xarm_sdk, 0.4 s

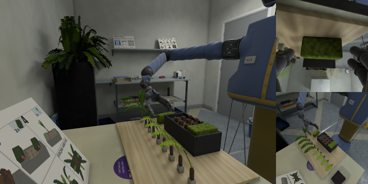R 623 -219 850, -14 81 -57, -99 -17 1, 122, tips 0 -73 177, 15 71 178, -15 71 178. Base. Camera 992 533 1132, -27 -94 -19, -96 28 -2
arm.set_servo_cartesian([623.1, -218.6, 849.7, 179.0, 55.1, -81.1])
arm.set_gripper_position(679)
arm.move_thumb(0.0, -73.0, 176.6)
arm.move_index(15.2, 71.1, 178.4)
arm.move_middle(-15.2, 71.3, 178.2)
base.move(0.0, 0.0, 0.0)

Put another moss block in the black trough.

arm.set_servo_cartesian([619.0, -190.4, 831.4, 179.3, 54.7, -81.2])
arm.set_gripper_position(681)
arm.move_thumb(0.0, -73.6, 177.3)
arm.move_index(15.2, 71.4, 178.4)
arm.move_middle(-15.2, 71.6, 178.2)
